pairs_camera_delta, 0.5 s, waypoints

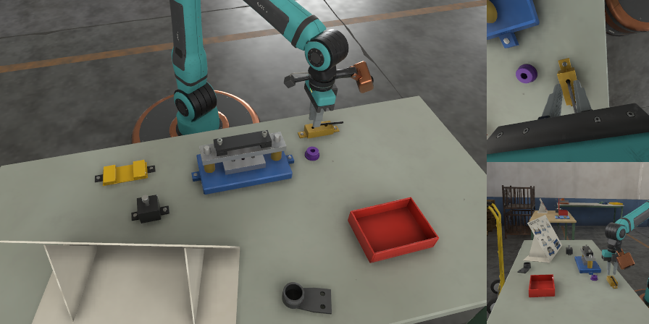R 206 -123 1127, 1 68 73, -21 -72 67, 22. Base. Camera 810, -3 -67 -74

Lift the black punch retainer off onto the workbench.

position x=-73 y=-24 z=-97 rotation rx=+0.4 ry=+0.3 rz=-0.2 grip=+32 | base forward=+0 left=+0 turn_left=+0.0
